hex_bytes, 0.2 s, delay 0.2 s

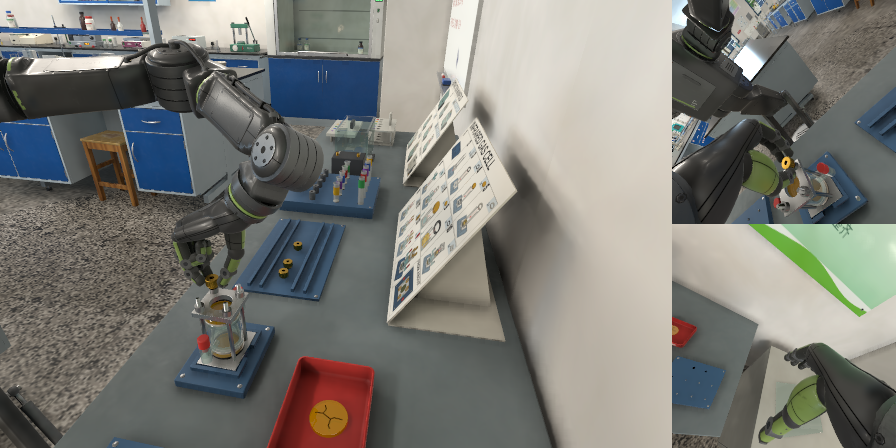R -298 43 42, 0 100 0, 90 0 -44, 96, tips 15 -12 123, 21 106 124, 4 106 125, -13 107 122, -28 104 102. L -171 331 449, -12 99 -8, 95 9 -29, 14, tips 15 -32 124, 24 -61 125, 6 -62 126, -10 -43 56, -22 -42 51. Base. Camera 467, 1 48 88, 100 -1 0

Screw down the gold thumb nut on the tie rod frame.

7FB8028018008008000008008008008008008008008008008008008008008008008007FE7FC7FA7FB7B2C198008118008008008008007EF80080480B83080080E822800800800
